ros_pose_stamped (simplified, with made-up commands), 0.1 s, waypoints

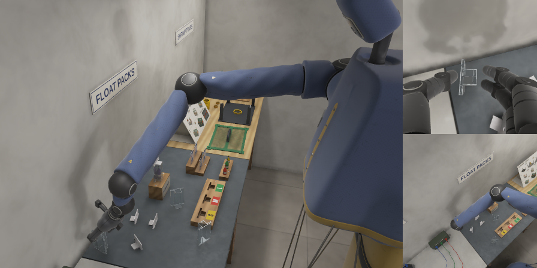R 898 175 96, 53 -16 -83, -29 -96 0, 45, tips 0 -35 176, 15 33 178, -15 33 178. Base. Camera 288 994 1103, 22 -84 -50, -96 -27 3
pose: {position: {x: 0.8981, y: 0.1753, z: 0.0959}, orientation: {x: 0.947, y: -0.141, z: 0.285, w: 0.043}}
gripper: {position: 0.0450}
thumb: {thumb_x: 0.0000, thumb_y: -0.0346, thumb_z: 0.1763}
index: {index_x: 0.0152, index_y: 0.0330, index_z: 0.1776}
middle: {middle_x: -0.0152, middle_y: 0.0330, middle_z: 0.1776}
base: {forward: 0.0000, left: 0.0000, turn_left: 0.000}

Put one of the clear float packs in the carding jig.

pose: {position: {x: 0.8975, y: 0.1772, z: 0.0886}, orientation: {x: 0.947, y: -0.134, z: 0.290, w: 0.039}}
thumb: {thumb_x: 0.0000, thumb_y: -0.0349, thumb_z: 0.1763}
index: {index_x: 0.0152, index_y: 0.0333, index_z: 0.1777}
middle: {middle_x: -0.0152, middle_y: 0.0333, middle_z: 0.1777}
base: {forward: -0.0001, left: 0.0007, turn_left: 0.000}
